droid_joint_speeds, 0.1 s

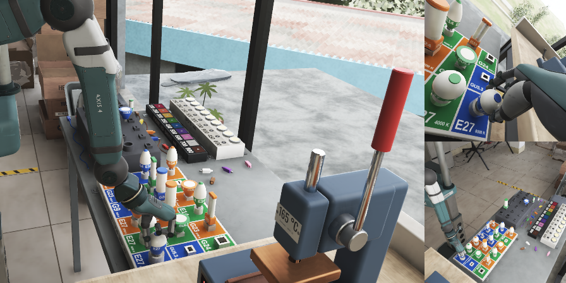R joints -73 62 111 -30 0, 192 493 98, 0 0 -100, 29 96 0, 18, tips -2 23 124, 32 67 125, 6 44 70. Torso joints 937. Base. Camera 1010 195 787, -81 41 -42, 41 91 10

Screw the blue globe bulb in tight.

[0.00, 0.00, 0.00, 0.00, 0.00, 0.94, 0.013, 0.003, -0.010, -0.023, 0.005, 0.002, 0.000, 0.000, 0.000, 0.000, 0.000, 0.000, 0.00]
